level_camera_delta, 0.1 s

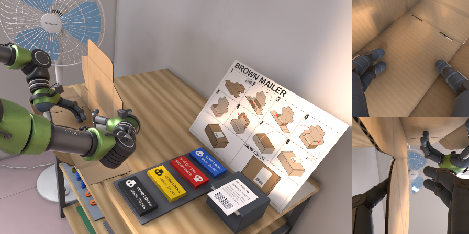R -130 545 781, -53 26 81, -83 5 -56, 40, tips 0 -29 145, 12 29 147, -12 28 147. L -247 631 809, 73 66 -18, -31 8 -95, 80, tips 0 50 146, 12 -48 147, -12 -47 147. Base. Camera 1433, 9 56 83, 99 -15 0

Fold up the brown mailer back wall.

R503503502497501501499t500500499i500500500m500500500 L502507501501500501485t500493501i500500500m500495500 B500500500
